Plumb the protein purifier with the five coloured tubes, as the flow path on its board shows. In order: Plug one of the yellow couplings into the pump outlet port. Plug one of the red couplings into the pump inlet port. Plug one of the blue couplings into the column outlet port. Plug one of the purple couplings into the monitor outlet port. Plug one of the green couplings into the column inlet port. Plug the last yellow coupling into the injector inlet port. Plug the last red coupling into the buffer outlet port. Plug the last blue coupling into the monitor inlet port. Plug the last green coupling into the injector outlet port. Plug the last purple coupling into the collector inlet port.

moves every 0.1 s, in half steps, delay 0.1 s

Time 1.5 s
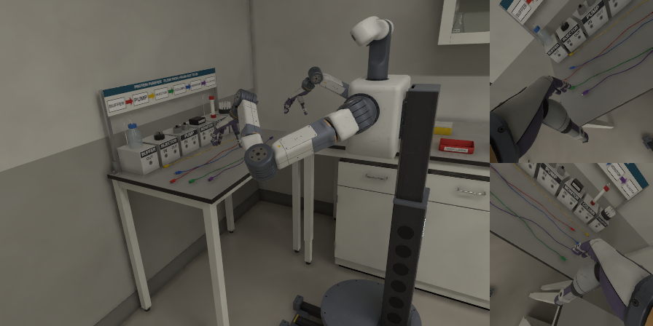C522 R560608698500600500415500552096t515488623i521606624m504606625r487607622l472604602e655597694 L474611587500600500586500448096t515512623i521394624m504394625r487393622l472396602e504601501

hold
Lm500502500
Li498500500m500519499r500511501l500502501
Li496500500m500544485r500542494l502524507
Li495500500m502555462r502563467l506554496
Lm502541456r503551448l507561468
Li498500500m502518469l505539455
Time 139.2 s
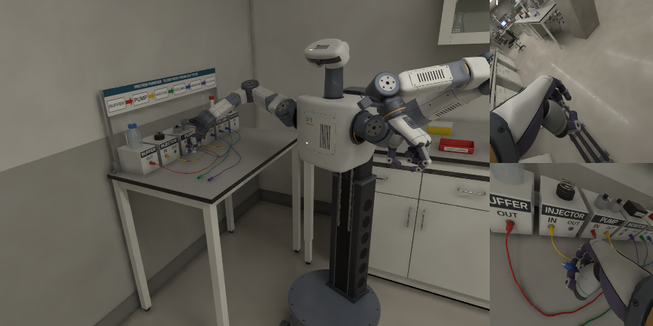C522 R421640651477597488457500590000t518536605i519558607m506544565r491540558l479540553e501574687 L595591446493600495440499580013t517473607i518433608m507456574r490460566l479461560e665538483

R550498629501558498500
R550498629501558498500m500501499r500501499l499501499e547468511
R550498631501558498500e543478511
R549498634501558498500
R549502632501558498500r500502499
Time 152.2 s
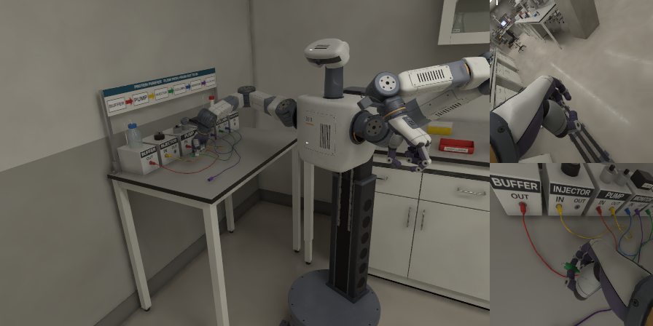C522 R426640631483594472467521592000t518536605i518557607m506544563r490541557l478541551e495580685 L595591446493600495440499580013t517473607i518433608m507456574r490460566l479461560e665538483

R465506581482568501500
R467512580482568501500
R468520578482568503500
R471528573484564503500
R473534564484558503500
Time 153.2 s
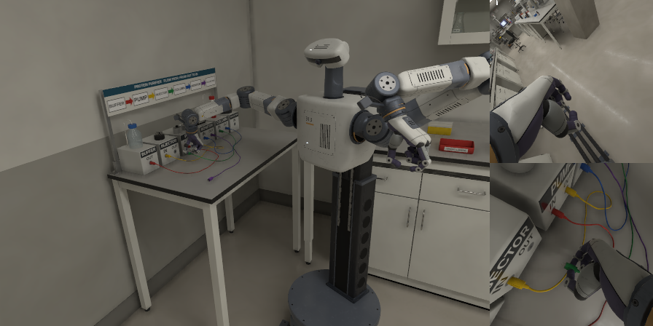C522 R412649663458587476547544577000t518536605i518557607m506545562r490542556l478541551e495581685 L595591446493600495440499580013t517473607i518433608m507456574r490460566l479461560e665538483

hold
hold
R495500504
R488500508
R475500515
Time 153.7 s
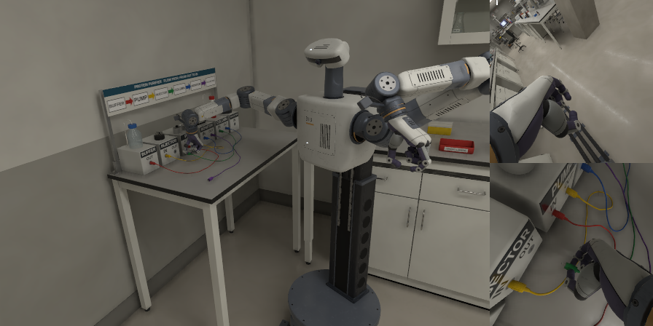C522 R411649664458587476547544577000t518536605i518557607m506545562r490542556l478541551e495581685 L595591446493600495440499580013t517473607i518433608m507456574r490460566l479461560e665538483

R464502521
R454502528
R450500529
R456500527
R468500520502500499500
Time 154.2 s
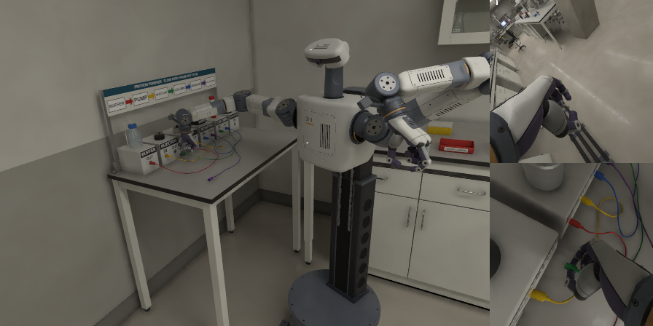C522 R402650670458587475547544577000t518536605i518557607m506545562r490542556l478541551e490585682 L595591446493600495440500580013t517473607i518433608m507456574r490460566l479461560e665538483

R479500512
R486498508
R490500507500504500500
R490500507498506499500
R490500507497510497500
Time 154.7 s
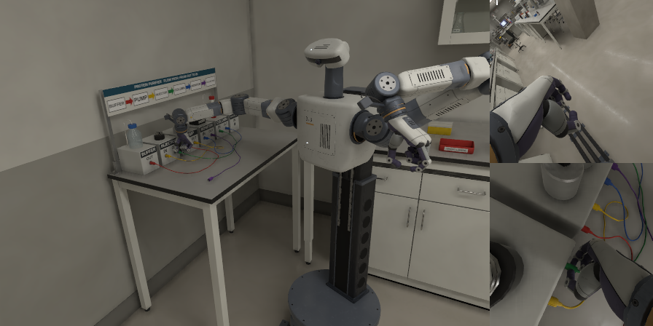C522 R397650672458588476548544576000t518536605i518557607m506545562r490542556l478541551e486588679 L595591446493600495440499580013t517473607i518433608m507456574r490460566l479461560e665538483

R488502508496512495500
R484502509498514494500
R480502510496514495500
R479502512496512495500
R479504514497508497500
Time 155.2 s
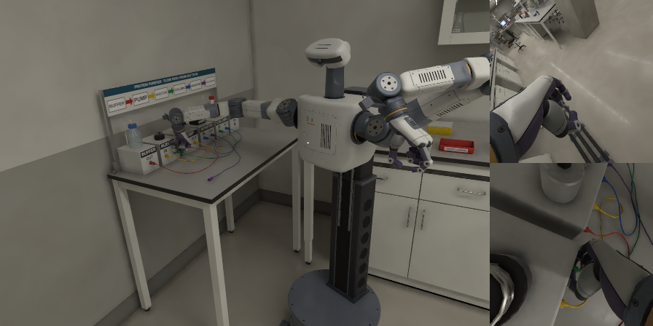C522 R396649673460589478557543570000t516537605i518558608m506545562r490542556l478541551e482592675 L595591446493600495440499580013t517473607i518433608m507456574r490460566l479461560e665538483

R479504512
R480504510500502500500
R482506509
R484508511
hold
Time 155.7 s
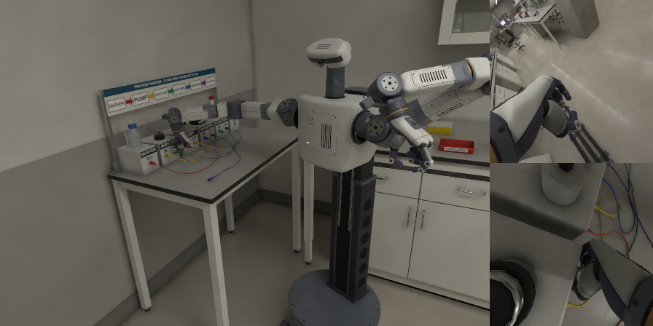C522 R395649673460589479560543568000t513538604i518559608m506545562r490542556l478541551e480594673 L596591446492600495440499580013t517473607i518433608m507456574r490460566l479461560e665538483

hold
hold
R492506507504488505500t505514492i504484491
R497506505505478509500t501500500i500499500
R499506502505476509500t500498500i500502500
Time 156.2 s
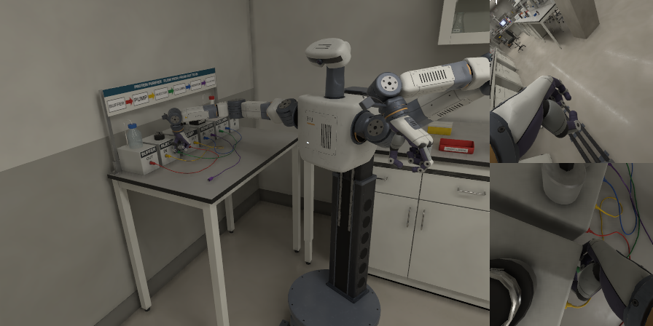C522 R395649674459589479556543571000t512537604i518558608m506545562r490542556l478541551e481593674 L595591446493600495440499580013t517473607i518433608m507456574r490460566l479461560e665538483

R498504501502482506500t500496500i500504500
Rt502494500i500505499m500499503r500499502l500499501
Rt504493502i499505500m500499507r500497503l501497503
Rt504495502i499502500m500498507r500499506l500498505
R504500499t503499501m500500506r500500504l500499503
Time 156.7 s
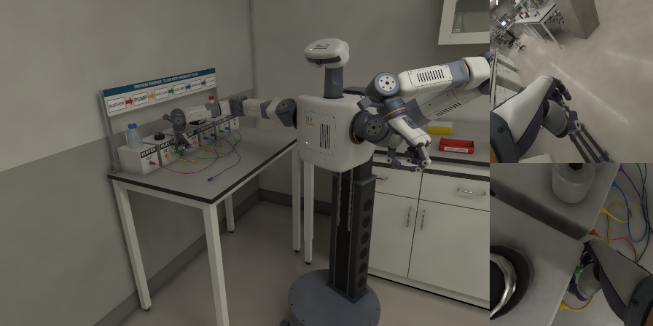C522 R395650674458588476547544577010t515529606i518565608m506543567r490540559l479539553e484590677 L595591446493600495440500580013t517473607i518433608m507456574r490460566l479461560e664538483

R514500492m500500505r500500503l500500502
R523500485t501501500r500500502l501500502
R527500484r500500502
R523500487m500501501r500500502
R514500492r500500502l500500502
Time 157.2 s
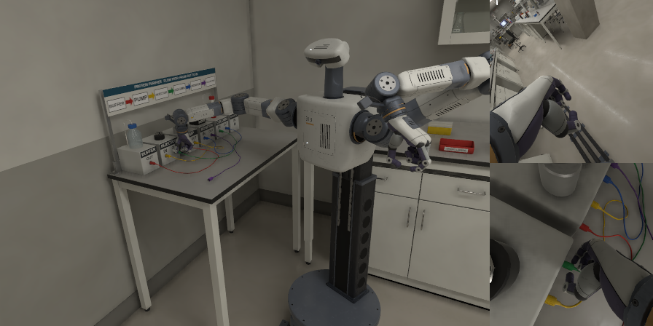C522 R399650671458588476547544577010t517529606i517565608m506543573r490540563l479539557e487588679 L595591446493600495440499580013t517473607i518433608m507456574r490460566l479461560e665538483

Rr500500502
Rm500500501
Rr500500501l500500501
R500500500
R502500499t500505500i500495500
hold
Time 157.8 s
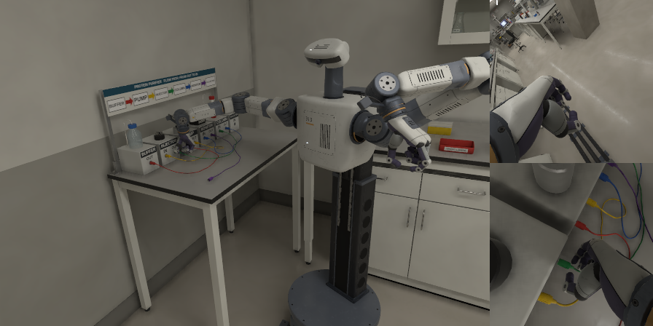C522 R400650670458588476547544577010t517530606i517565608m506543574r490540566l478539559e488587680 L595591446493600495440500580013t517473607i518433608m507456574r490460566l479461560e665538483

R502500501i500495500
R501500504i500495500
Ri501495500
R501500504t500497500i501495500
Rt500496500i501495500
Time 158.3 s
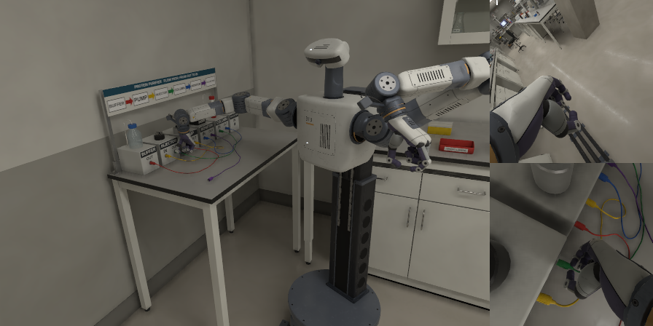C522 R400650671458588475547544576001t517535606i518557608m506543574r490540566l478539559e488587681 L595591446493600495440499580013t517473607i518433608m507456574r490460566l479461560e665538483

Rt500498500
R498500501t500504499i500498498m500500499
Rt501509497i501495496m500500497r500500497l501501498
Rt502513495i502491494
Rt501510495i501492495m500500497r500500497l501501497
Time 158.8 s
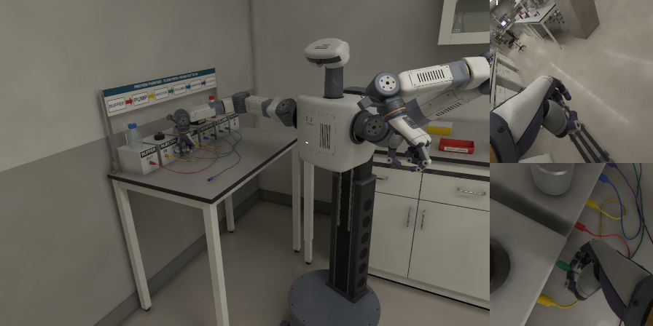C522 R400650671458588475547544576000t517535606i519553607m506544573r490540565l479539559e488587681 L595591446493600495440499580013t517473607i518433608m507456574r490460566l479461560e665538483

Rt501509496m500500497r500500497
Rt501506497i501494497m500500497r500500497l500500498
R498498501t501508496i501492496m500500497r500500497l500500498
R496496501500502500500m500500497r500500497l500500498
R492496502499506498500t501506497i501494497m500500497l500501498
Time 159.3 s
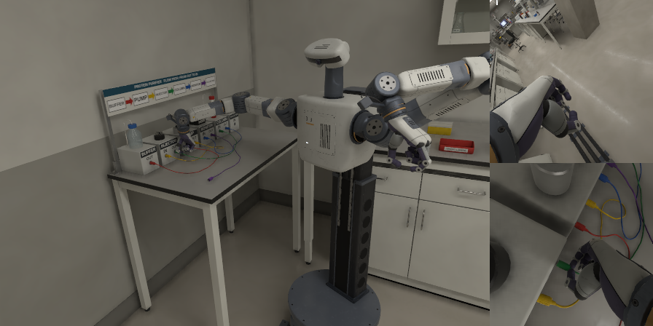C522 R401650671458588476547544576000t517537606i519552607m507544568r490540561l479540555e488587681 L595591446493600495440499580013t517473607i518433608m507456574r490460566l479461560e665538483

R485496506497512497500t501507497i500493496m500500497r500501498l500501498
R482498509496518493500t501508496i500492495m500501499
R479498512496520493500i500491495r499502500
R477498513497516497500t501509495m500500501l500500501
R480500510
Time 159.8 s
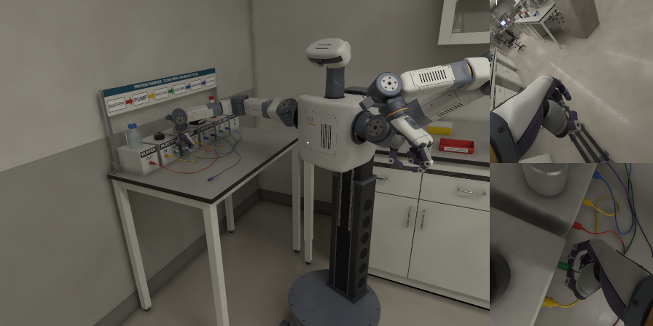C522 R400650671460589478557543570000t518537606i524552608m507544565r490541558l479541553e485590678 L596591446493600495440499580013t517473607i518433608m507456574r490460566l479461560e665538483

Rt501510495i498491494m500500501r500500501
Rt501511495i498490494m500500501
Ri500489493
Rt504511494i503488493
R489502505501492504500t504512493i503487492
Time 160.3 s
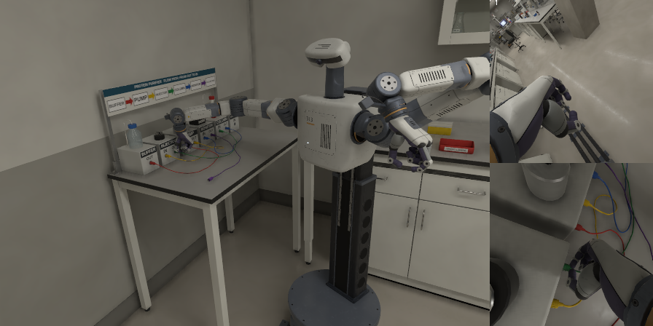C522 R399649672460589479560543568000t515538606i519553608m507544567r490542559l478541554e484591677 L595591446493600495440499580013t517473607i518433608m507456574r490460566l479461560e665538483

R493502504504484505500
R498502501505480509500t504513492i503486491m500500499
R503502497505480509500
R505502494504486505500t504515491i503485490r500500499l501500499
hold
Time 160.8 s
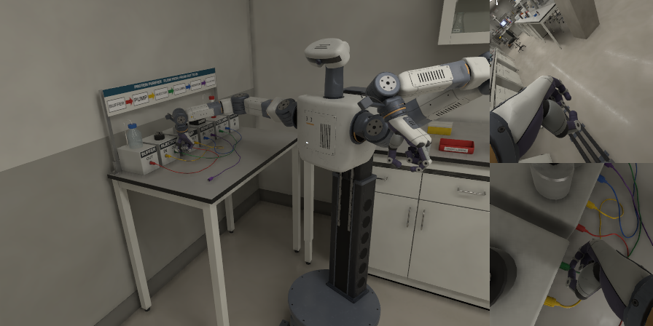C522 R399649672458588477550544575000t516538606i519552608m507544566r490542559l478541554e487587680 L595591446493600495440499580013t517473607i518433608m507456574r490460566l479461560e664538483

Rt503516490i503484489m500500499r500501498
Rl500500499
Rt503517489i503483488
R502498499500500500500t503518489
Ri504482487m500501499
Rt504519488
R501500498t504520487i504481486r500500499l500501499
Ri504482486
R501500496t503512493i503490492m500500502r500499502l501500501
Rt502500499i500504498m500499504r500497504l501497503
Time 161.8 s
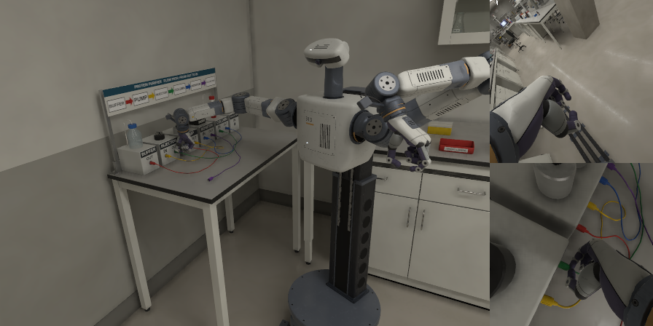C522 R400649672458588476547543577000t516538606i519552608m507545564r490543557l478542551e488587680 L595591446493600495440500580013t517473607i518433608m507456574r490460566l479461560e665538483

Rt501490501i498514499m500499506r500499505l501498507
R503500495500498500500t500488502i498515500r500499504
Ri498512501l500500504
Rt500496500i500504501m499500505r500500502
Rt500500499r500500502l500500501
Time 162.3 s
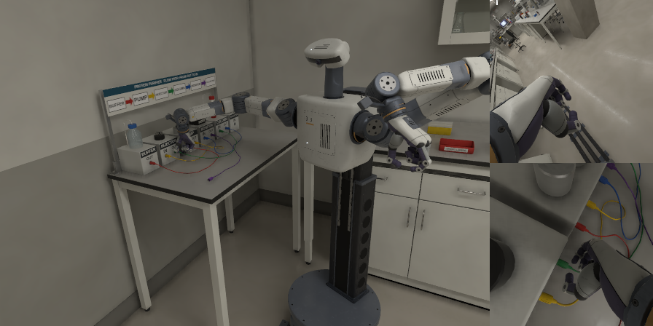C522 R400649671458588476547543577013t517527608i517567607m507544570r490540563l479539558e488587680 L595591446493600495440499580013t517473607i518433608m507456574r490460566l479461560e665538483

Ri500499500m500500503r500500502
R498500501r500500502
Rr500500502
hold
R502498499
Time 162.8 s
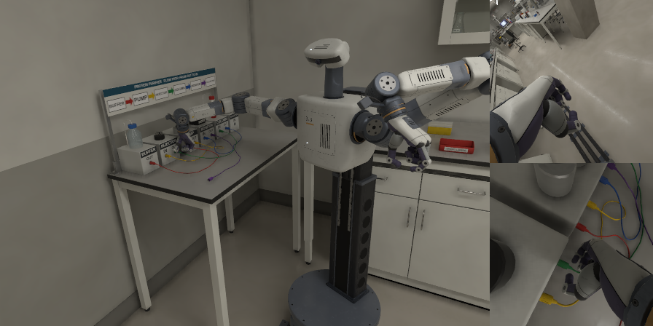C522 R400649671458588476547543577013t517527607i517567608m506544574r490540566l478539559e488587680 L595591446493600495440499580013t517473607i518433608m507456574r490460566l479461560e665538483

R512492499
R522484496
R538470493
R552456485
R567442474
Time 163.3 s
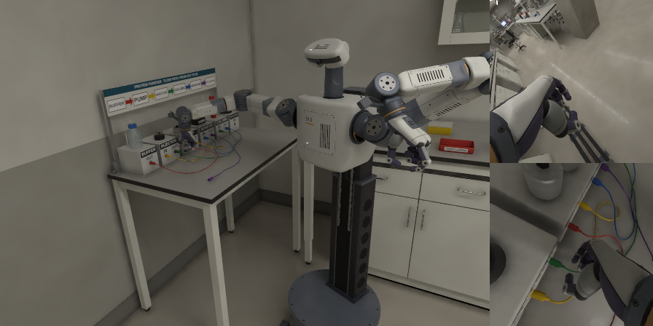C522 R405645670458588476547543577013t517527607i517567608m506544574r490540566l479539559e491584682 L595591446493600495440500580013t517473607i518433608m507456574r490460566l479461560e665538483

R576438461
R573448456
R563464459
R544480466
R527488480
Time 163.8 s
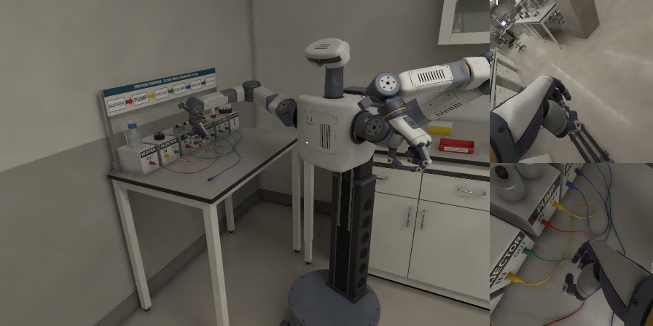C522 R421634661458588476547543577013t517527607i517567608m506544574r490540566l479539559e502574688 L595591446493600495440499580013t517473607i518433608m507456574r490460566l479461560e665538483

R511496488
R503498497
hold
hold
B500501500
B496510502
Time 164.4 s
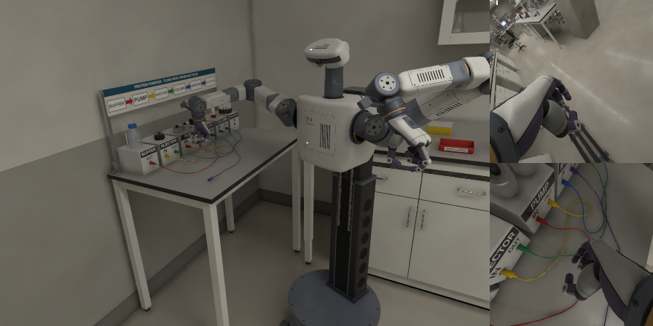C522 R424633659458588476547543577013t517527607i517567608m506544574r490540566l479539559e504573689 L595591446493600495440500580013t517473607i518433608m507456574r490460566l479461560e665538483

B490524505
B485539508
B483546509
B483545509
B486535507
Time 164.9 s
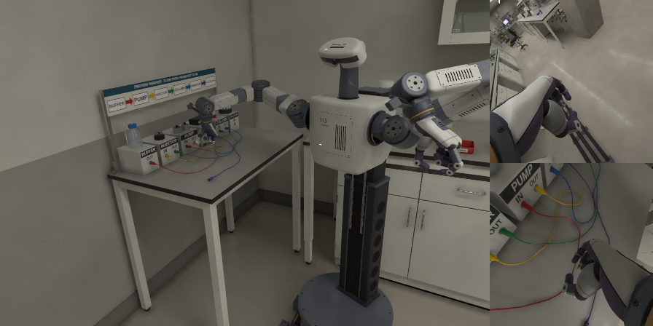C522 R437632646459588475545543578013t517527607i517567608m506544574r490540566l479539559e514573679 L612591437493600495438499578013t517473607i518433608m507456574r490460566l479461560e678538477

B493518504
hold
hold
hold
hold
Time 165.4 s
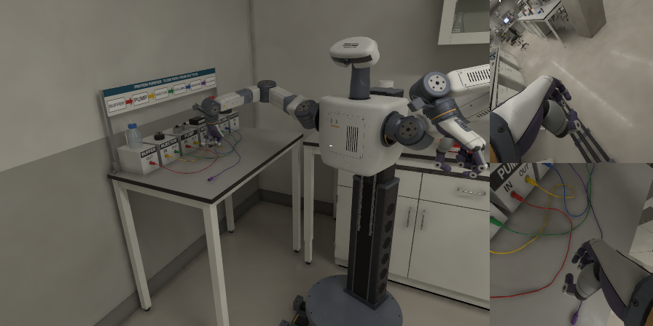C522 R441633642459588475544543579013t517527607i517567608m506544574r490540566l479539559e521573673 L619591434493600495437500578013t517473607i518433608m507456574r490460566l479461560e689538473

hold
hold
hold
hold
hold
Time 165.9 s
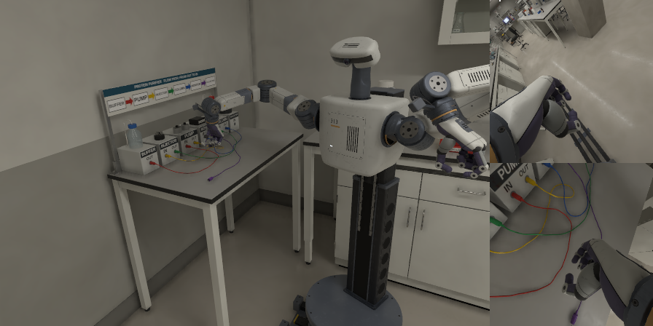C522 R442633641459588475544543579013t517527607i517567608m506544574r490540566l479539559e521573673 L620591434493600495437499578013t517473607i518433608m507456574r490460566l479461560e688538473

hold
R504502486
R507506475500498500500
R508510464504484499500
R508510462510468499500
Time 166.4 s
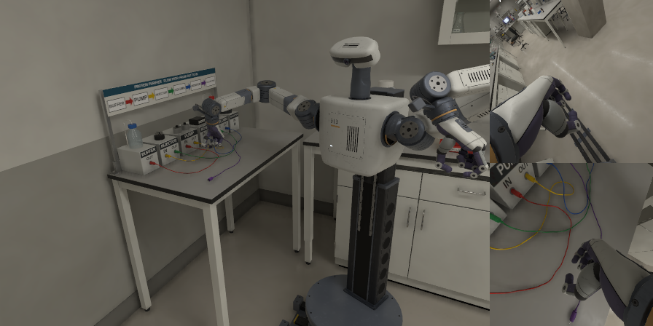C522 R443633638459588474543543579013t517527607i517567608m506544574r490540566l479539559e520573673 L620591434493600495437499578013t517473607i518433608m507456574r490460566l479461560e688538473

R507510460514452498500
R507510460518442499500
R507510460518438499500
R507512460518436499500
R508514462518436499500
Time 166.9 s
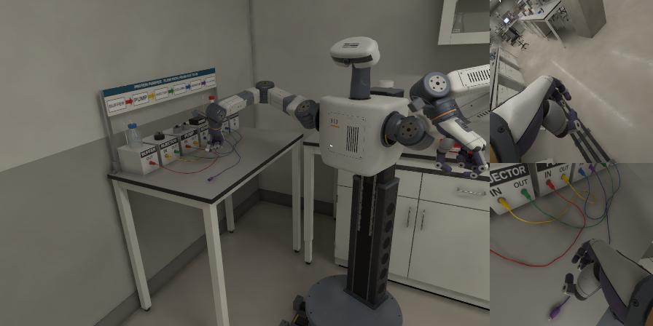C522 R445636629472592471506531595013t517527607i517567608m506544574r490540566l479539559e518574672 L620591434493600495437500578013t517473607i518433608m507456574r490460566l479461560e688538473

R508514462519436501500
R508514462518436505500
R508516462515436510500e509494504
R508518464514436513500
R508518464514436513500
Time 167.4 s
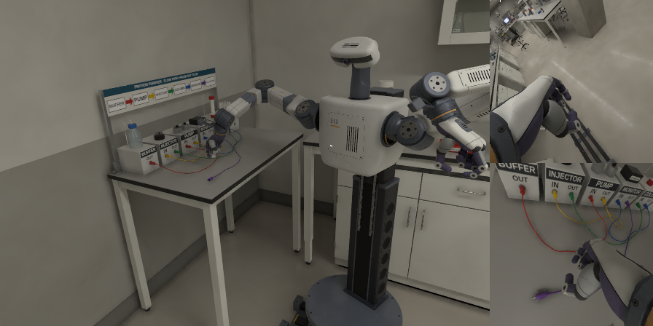C522 R447640619484595474454516587013t517527607i517567608m506544574r490540566l479539559e518572672 L620591434493600495437500578013t517473607i518433608m507456574r490460566l479461560e688538473

R509520466514436513500
R508522464514438513500
R511528459512450511500
R511534457507464508500
R510534462503480503500
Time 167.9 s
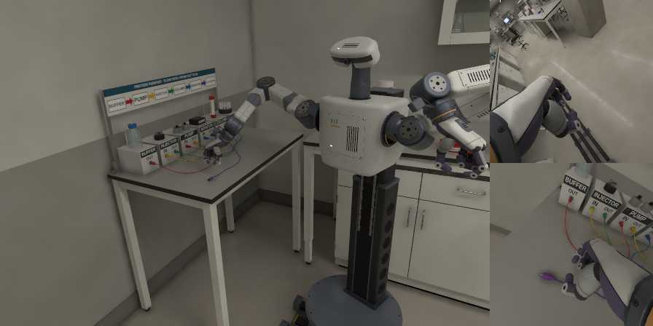C522 R450645610486597478417501556013t517527607i517567608m506544574r490540566l479539559e521570672 L620591434493600495437499578013t517473607i518433608m507456574r490460566l479461560e688538473

R506526471
R503514482
R502506493
hold
hold
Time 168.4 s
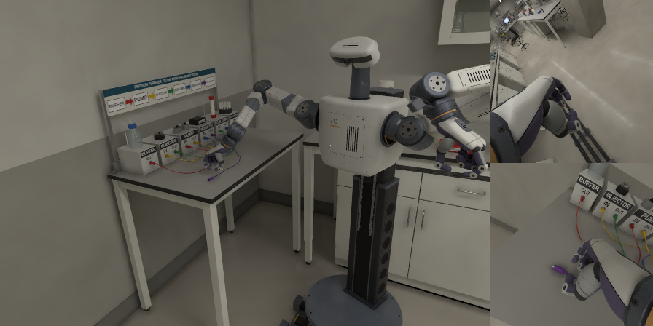C522 R451650605487597478414500551013t517527607i517567608m506544574r490540566l479539559e517573671 L620591434493600495437500578013t517473607i518433608m507456574r490460566l479461560e688538473

R496508495
R492518488
R486534481
R486546479
R489544484
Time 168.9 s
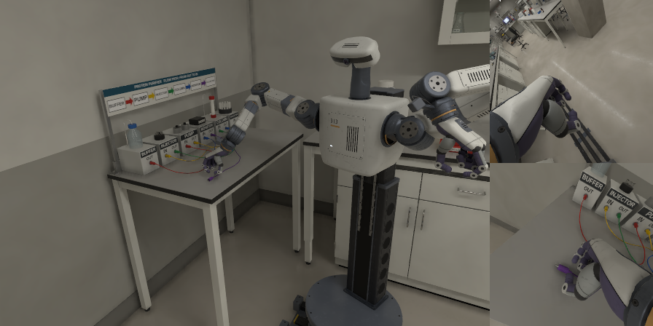C522 R449654603487597478414500552013t517527607i517567608m506544574r490540566l479539559e514576670 L620591434493600495437499578013t517473607i518433608m507456574r490460566l479461560e688538473

R495534491
hold
R500506500
hold
hold
hold
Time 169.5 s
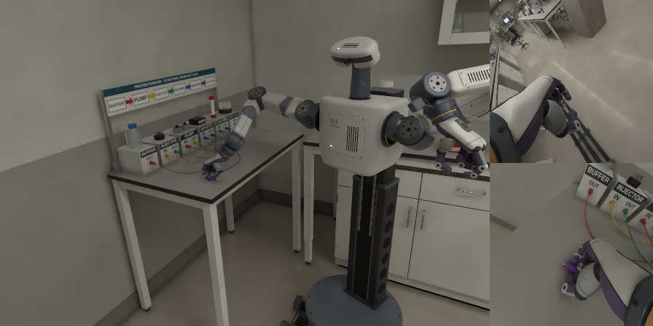C522 R448660601487597478414500552013t517527607i517567608m506544574r490540566l479539559e510581668 L620591434493600495437499578013t517473607i518433608m507456574r490460566l479461560e688538473

Rt500505500i500495500
hold
Ri500495500
Ri500495500
Rt500501500i500495500
Rt500501500i500495500
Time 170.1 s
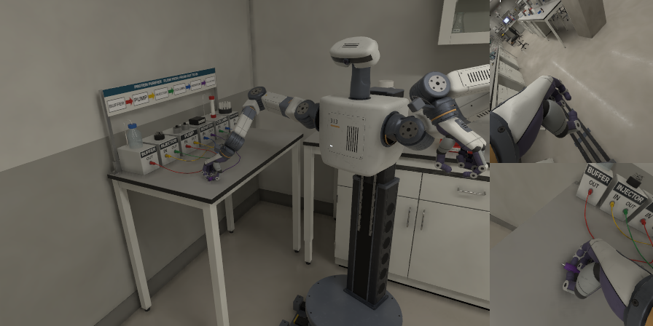C522 R448660601487597478414500552005t517532607i518560608m506544574r490540566l479539559e510581668 L620591434493600495437499578013t517473607i518433608m507456574r490460566l479461560e688538473

Rt500503500i500499500
Rt501505497i501495497r500500499
Rt502516490i503484489m500500497r500500497l500500498
Rt504525482i506476481
R500496500t504526481i506475479m500500497r500500497l501500497
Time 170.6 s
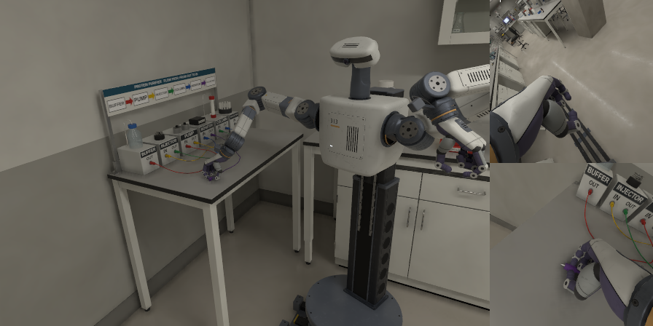C522 R448660601487597478414500552001t518535605i519557607m507544572r490540564l478539558e510581668 L620591434493600495437499578013t517473607i518433608m507456574r490460566l479461560e688538473

R500486500t504527481i505474479m500500497r500500497
R500468500m500500497r500500497l501501498
R500446500m500500497r500500497l501501498
R500432500i506473478m500500497r500500497l500500498
R500424500m500500497l500500498
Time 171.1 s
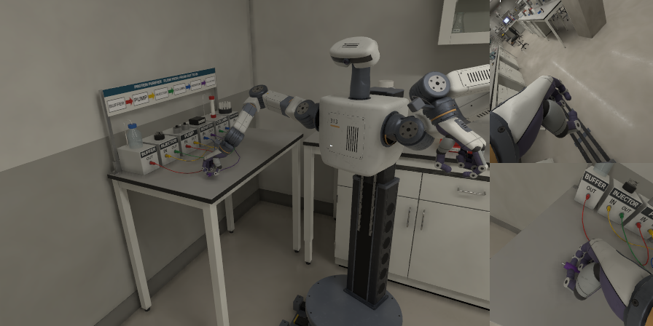C522 R448653602487597478414500552000t518536605i519558608m507544568r490540560l479540555e512579669 L620591434493600495437500578013t517473607i518433608m507456574r490460566l479461560e688538473

R502434499m500500497r500501497l500500498
R500452500
R500474500m500501498l500501498
hold
Rm500501498r499501499
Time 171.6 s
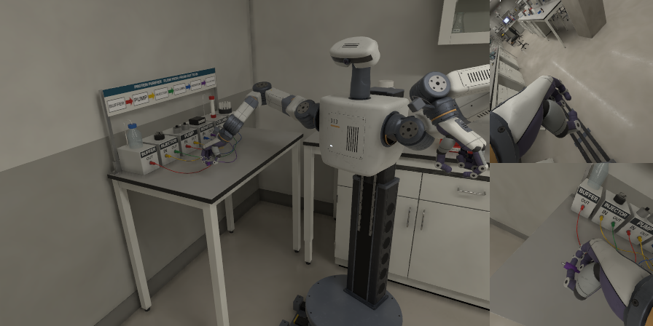C522 R448641601487597478414500552000t518536605i519558608m507544564r491541557l479541552e515575670 L620591434493600495437499578013t517473607i518433608m507456574r490460566l479461560e688538473

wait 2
Rr500502499l500501500
B501498494
B503493482
B505486467
B507480453
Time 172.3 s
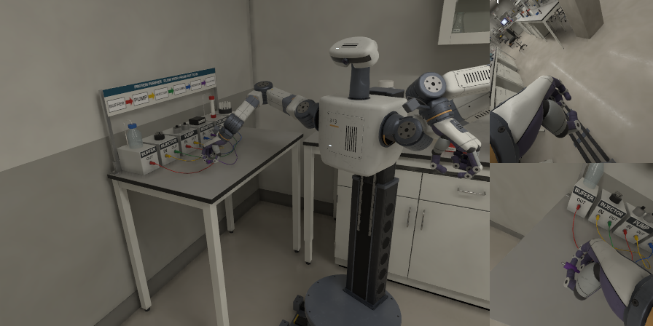C522 R448640607486597479416500554000t518536605i519558608m507545562r490543556l478542551e516575673 L615591434493600495440499580013t517473607i518433608m507456574r490460566l479461560e685538472

B510476441
B513473431
B515471425
B516471422
B518472424
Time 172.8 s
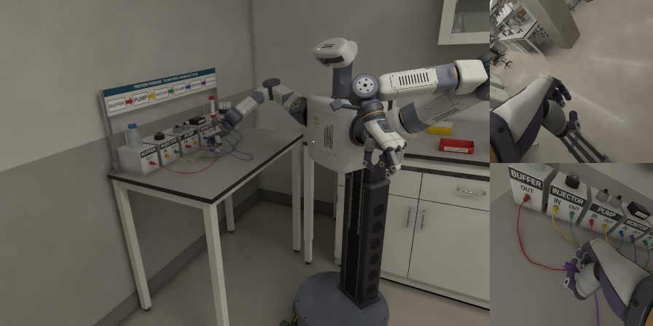C522 R449641650481597482431500572000t518536605i519558608m507545562r490543556l478542551e529575697 L571591444492600497459499591013t517473607i518433608m507456574r490460566l479461560e652538465

B519475429
Ri507472477 B518479436
B515483446
B512488459
B508493473
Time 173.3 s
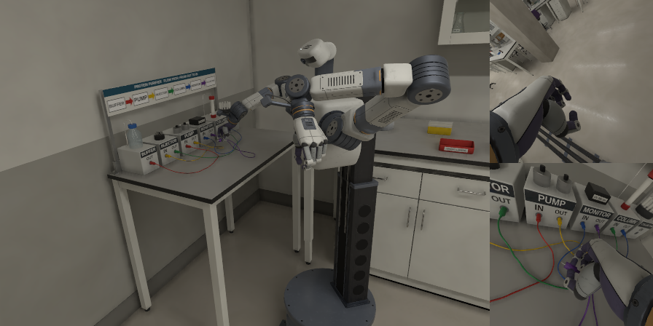C522 R457641690478597487449500586000t518536605i518558608m507545562r490543556l478542551e548575718 L529591461492600499481500598013t517473607i518433608m507456574r490460566l479461560e611538463

hold
hold
hold
hold
hold
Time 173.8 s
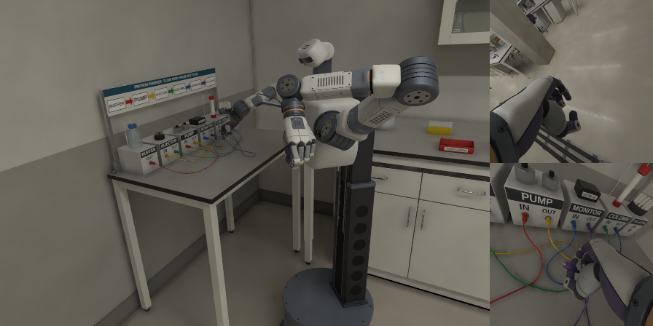C522 R460640694477597488452500588000t518536605i518558608m507545562r490543556l478542551e552575720 L524591463491600499484499599013t517473607i518433608m507456574r490460566l479461560e603538463

hold
hold
hold
hold
R504500513
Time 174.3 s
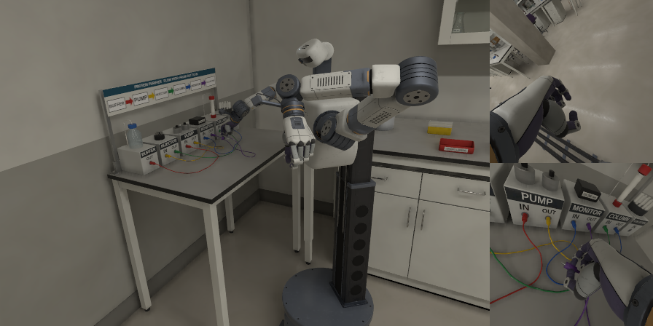C522 R460641695477597488452500588000t518536605i518558608m507545562r490543556l478542551e552575721 L524591464491600499485499599013t517473607i518433608m507456574r490460566l479461560e603538463

R509500531
R519500557500504500500
R527498580502510499500
R534496605504524501500
R539496620506536500500
